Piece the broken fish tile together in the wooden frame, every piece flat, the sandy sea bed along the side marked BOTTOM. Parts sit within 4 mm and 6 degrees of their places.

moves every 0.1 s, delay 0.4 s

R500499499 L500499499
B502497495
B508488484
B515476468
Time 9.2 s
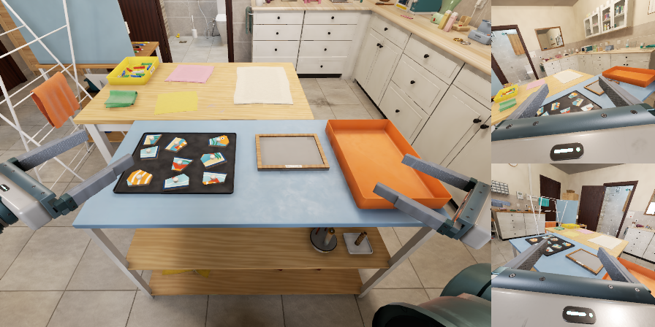C544 R578593338435507576576503565128e621626211 L428577342550507587586505450128e383643239 E480544

B522465453
B527456441
B530450433
B531448429
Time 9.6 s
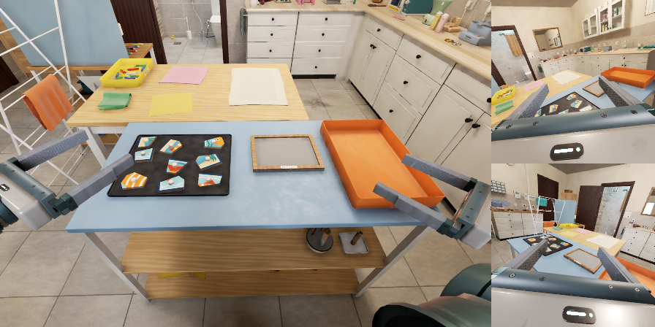C543 R578592339435507576576502565128e623626213 L428577342550506587586505450128e384643240 E480544

B530449430
B528452435
B525458444
B520468455
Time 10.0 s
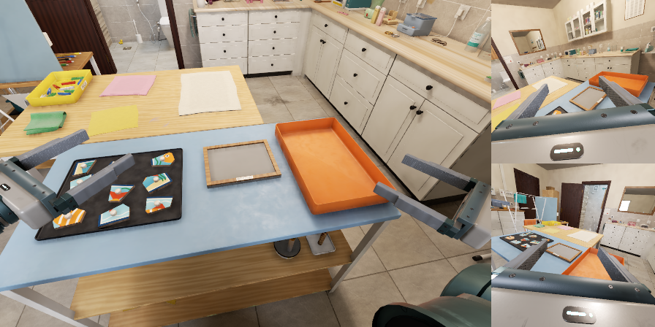C544 R578593338435507576576503565128e621626211 L428577342550507586586505450128e383643238 E480544

R498498497 B513479470
B506491486
hold
hold
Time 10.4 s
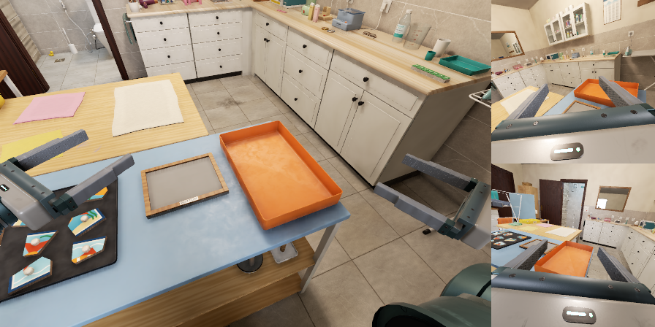C544 R577593338435507575576503565128e620626210 L428577341550507587586505450128e382643237 E480544

L499500499
hold
hold
hold
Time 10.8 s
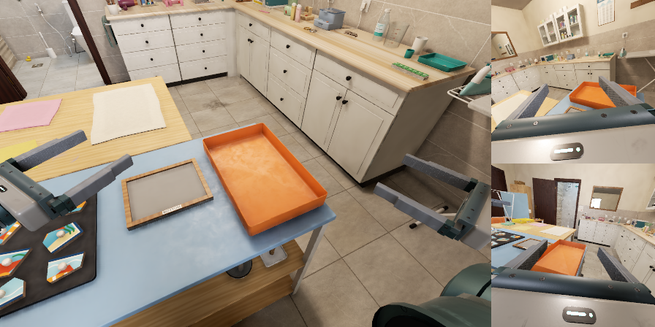C544 R577593338435507575576503565128e621626211 L428577341549507587587505450128e383643239 E480544

hold
hold
E507500
E528499
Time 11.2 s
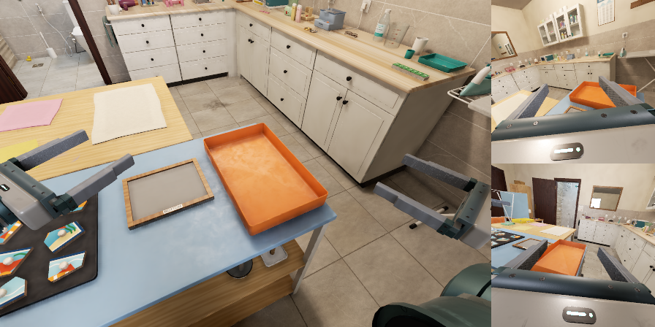C544 R578593338435507575576503565128e621626211 L428577342550507587586505450128e382643238 E480544

E561498
E594497
E618496
E626496
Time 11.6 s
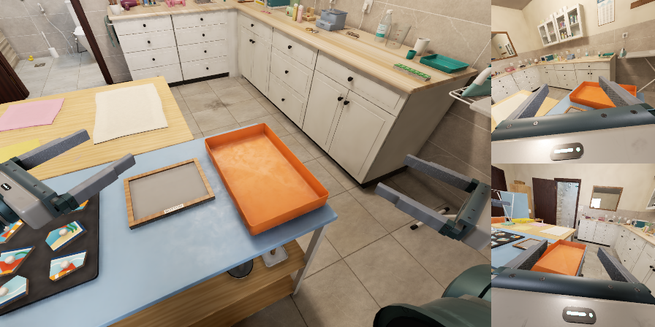C544 R581593336437507578578503563128e620626207 L432577344552507585585505447128e383643242 E482544

E617496
E592497
E556498
hold
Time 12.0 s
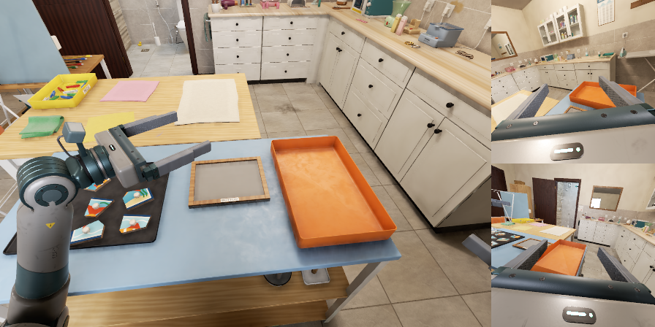C543 R618593290476507597597503523128e599626157 L486578361584507554554505416128e399644290 E507543

hold
hold
hold
hold
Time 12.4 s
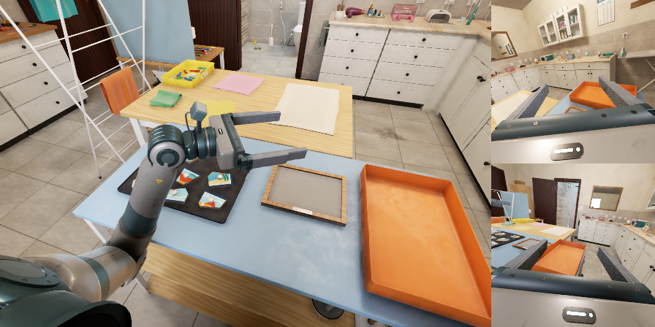C542 R630594250507507599600503492128e571627130 L527578358596507526526505403128e422644318 E525543

hold
L492504512499495502460
L484509526498488505460
L473516543496480508460
L465521555495474510460
L457526564493469512460
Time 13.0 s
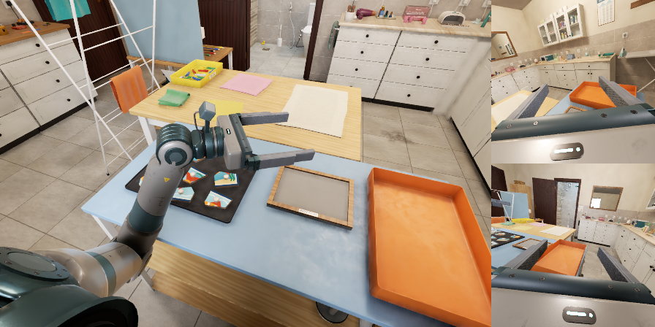C542 R631594248509507599600503491128e570627129 L529578358597507525525505403126e423644318 E526543

L451529569491465513483
L448530569489463513500
L446531567488462512500
L445531563487461510500
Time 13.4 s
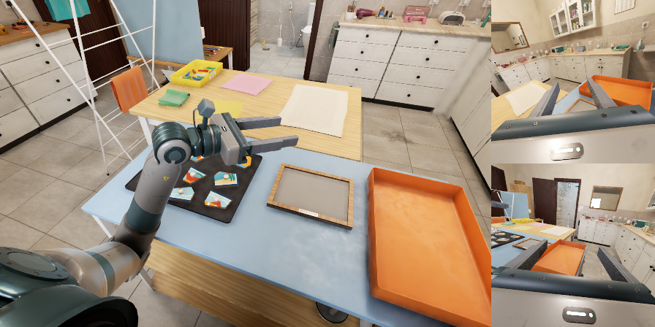C542 R631594248509507599600503491128e570627129 L521583372588516544544504410047e422643319 E526543

L446530558487462509500
L454524546488468507500e488476526
L463519534490474505500e458458534
L468515526492479504500e441447536
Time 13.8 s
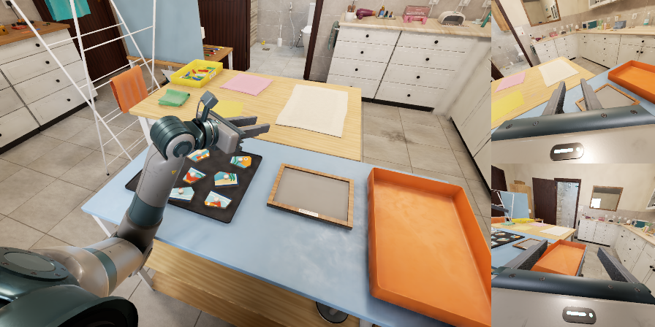C542 R631594248509507599600503491128e570627129 L505593394563534570574503433039e425641323 E526543

L470515522492481503500e447447533
L467517523491480502500e460449530
L459521529489474501500e473451529
L450526533486469501500e486457527
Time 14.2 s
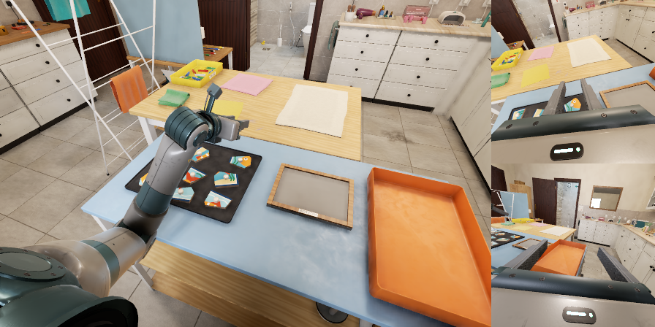C542 R631594248508507599600503491128e570627129 L492601408533547582592502461039e417632331 E526543

L443529534484465500500e493460525
L440530531483463499500e496461524
L439530528484462497500e495460522
L438530524484462496500e494460520
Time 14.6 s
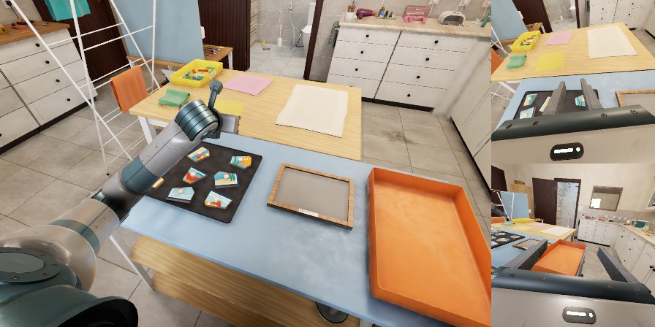C542 R631593248509507599600503491128e570627129 L481607417512556582599502484039e407616341 E526543

L438530520485462494500e492461517
L437530516485462492500e490463513
L437531512486462491500e490465511
L437534508487462489500e488467508
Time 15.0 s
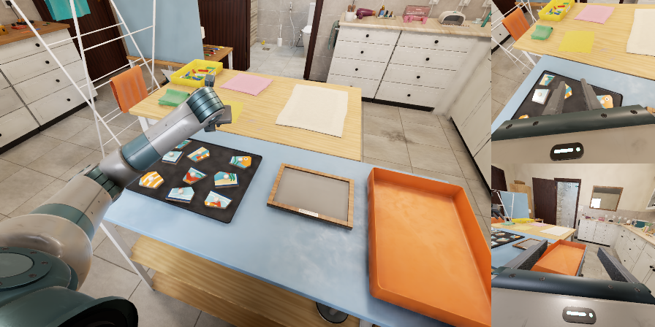C542 R631593248509507599600503491128e570627129 L463617427482570569597501524039e405604348 E526543

L438537504489463488500e486471505
L443540501491464488500e486475502
L451541499492467488500e492486501
L463539498494472489500
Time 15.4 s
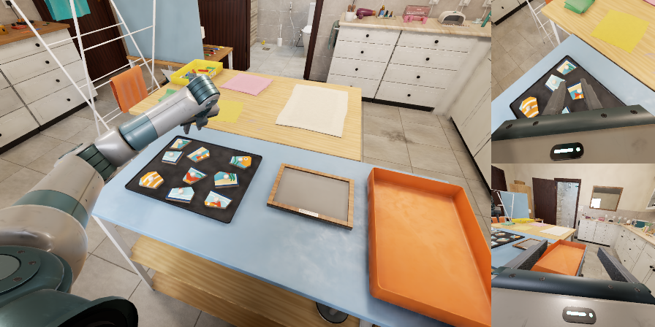C542 R631593248509507599600503491128e570627129 L444628433465582545579501561039e402593352 E526543

L476533498496481492500
L488525498498489495500
L495514498
hold
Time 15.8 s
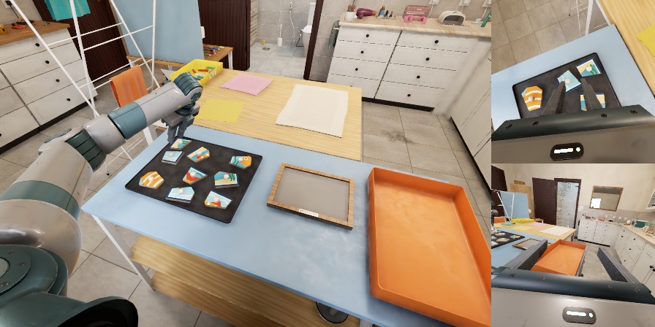C542 R631593248509507599600503491128e570627128 L426640434463590521550500586039e399587352 E526543

L499501499501499500500
hold
hold
hold
